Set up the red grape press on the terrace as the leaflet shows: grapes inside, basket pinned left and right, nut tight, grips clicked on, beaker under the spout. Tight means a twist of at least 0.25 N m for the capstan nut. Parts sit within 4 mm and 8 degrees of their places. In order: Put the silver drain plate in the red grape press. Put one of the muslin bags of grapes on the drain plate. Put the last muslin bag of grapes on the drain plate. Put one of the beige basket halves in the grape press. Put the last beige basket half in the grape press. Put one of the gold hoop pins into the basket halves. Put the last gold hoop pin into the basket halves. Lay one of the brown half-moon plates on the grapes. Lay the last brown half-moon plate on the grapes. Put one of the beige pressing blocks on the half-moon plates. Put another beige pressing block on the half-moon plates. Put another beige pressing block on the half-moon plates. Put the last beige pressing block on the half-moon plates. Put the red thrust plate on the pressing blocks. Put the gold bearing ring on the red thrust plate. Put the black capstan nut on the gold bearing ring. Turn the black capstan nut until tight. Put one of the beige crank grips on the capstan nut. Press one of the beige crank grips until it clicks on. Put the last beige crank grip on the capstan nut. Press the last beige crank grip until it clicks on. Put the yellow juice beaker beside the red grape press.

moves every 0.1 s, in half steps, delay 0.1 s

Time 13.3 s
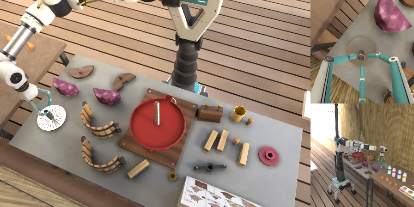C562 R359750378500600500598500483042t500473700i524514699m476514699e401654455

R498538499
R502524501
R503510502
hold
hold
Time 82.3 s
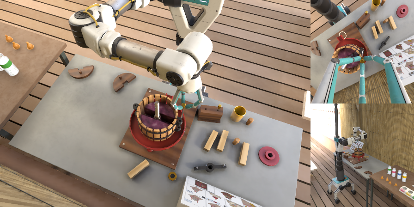C562 R526686346501600500513500401012t500489699i510506699m488507699e449629387

hold
hold
hold
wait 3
R503500502501500503500
R505502503
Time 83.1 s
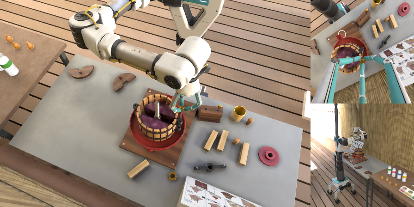C562 R526688345500600500513500401012t500489699i510506699m488507699e449630387

R505508503
R505512503
R503516502
R502516501
R502512501m510496497
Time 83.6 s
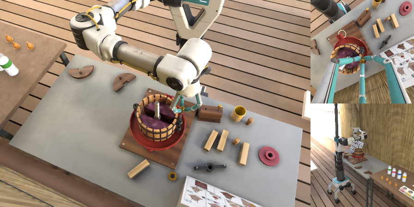C562 R526690346499600500513500401012t500489699i510506699m488507699e449631387

hold
hold
R503498502
hold
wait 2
R503516502
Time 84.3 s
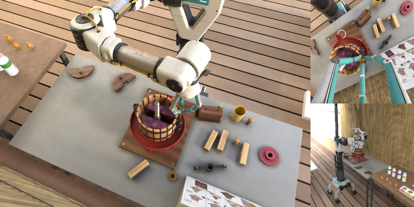C562 R526692346499600500513500401011t500489699i510506700m488507699e449632386

R503536502
R502554501e497524498
R502558501
R502556501i492496497m509495496
R503552502
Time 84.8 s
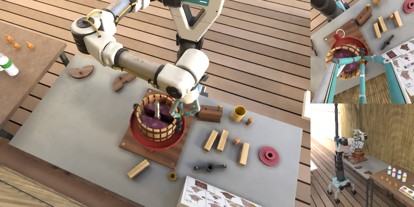C562 R526701346499600500513500401012t500489699i510506700m488507699e448635386

R503548502
R503546502
R502546501
R502542501
R502528501
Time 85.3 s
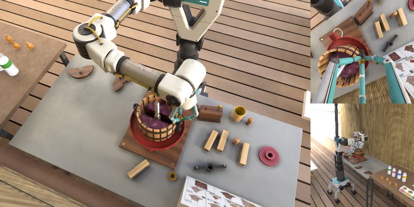C562 R526712346499600500513500401011t500489699i510506699m488507699e448641386

hold
hold
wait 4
Rt500503499i496498499m505497499
Rt500501500i500500501m500500501
Rt500499500i501500500m499501500
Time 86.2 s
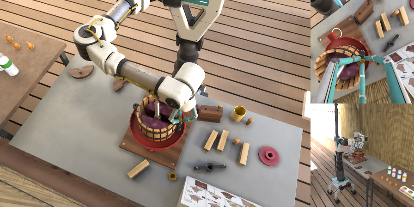C562 R526715346499600500513500401012t500489699i510506700m488507699e448643386

Rt500498500i501500499m499501499
Rt500497500i502501499m499501499
Rt500497500i502502500m498501500
Rt500497500i503502500
Ri502501500m499500500
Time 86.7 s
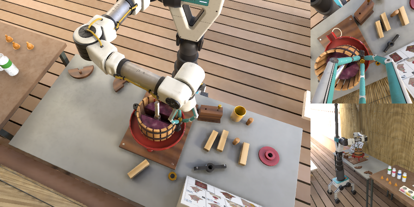C562 R526715346499600500513500401019t500485700i513508700m486509699e448643386

Rm500499500
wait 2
R503476502t500496500i503501500m497502500
R507456504
R525442513500506500500
R547450526500516500500
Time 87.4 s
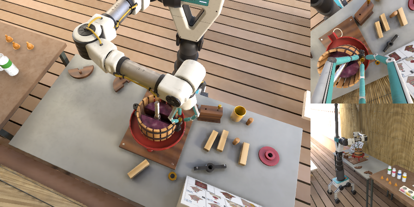C562 R526710346499600500513500401027t500480700i517510700m483510699e448641386

R573476542500544500500
R594506554499570502500
R609536563500596500500
R616558567500610500500
R618570568500618500500
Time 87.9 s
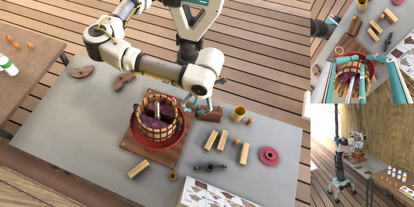C562 R543709356499600500470500405028t500480700i517510700m482510699e457639381

R618572571498620499500e586528470
R618572571498620499500e595530473
R616572570499614497500e595534478
R606568564499594497500
R594564557499568497500
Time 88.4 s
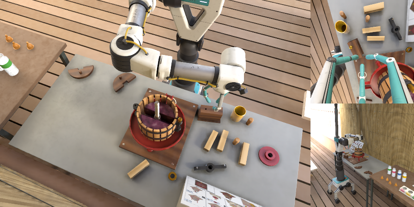C562 R568725370500600501408500460028t500480700i517510700m482510699e478645375

R565560539498540499500
R539554524
R517538510
hold
hold
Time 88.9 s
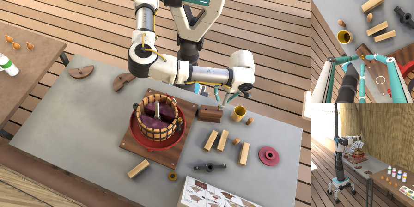C562 R579736376500600500402500483028t500480700i517510700m482510699e491651373

hold
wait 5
R499500502
hold
hold
hold
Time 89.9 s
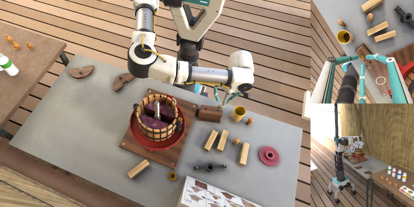C562 R578737376500600500402500482028t500480700i517510700m482510699e490652373

R502514501
R502530501
R502542501
R502540501
R501528503
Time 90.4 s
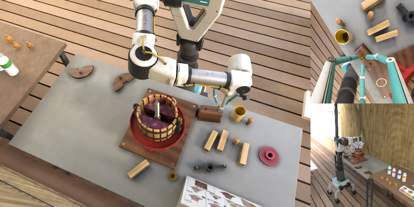C562 R578742376500600500402500482028t500480700i517510700m482510699e491654373

hold
hold
hold
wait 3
Rt500505500i495498500m504498500
hold
